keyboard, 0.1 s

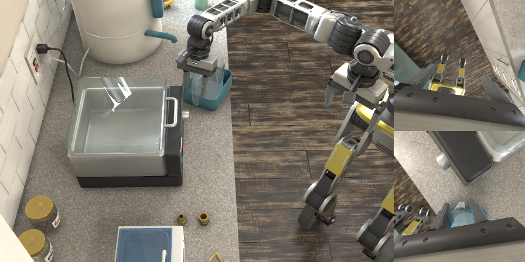R -41 1068 1034, -11 96 -27, -93 0 38, 46. L 342 881 764, 0 100 0, -71 0 71, 110. Camera 1174, -2 77 63, 100 3 0

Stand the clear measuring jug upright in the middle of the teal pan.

R> d1 r7 w2
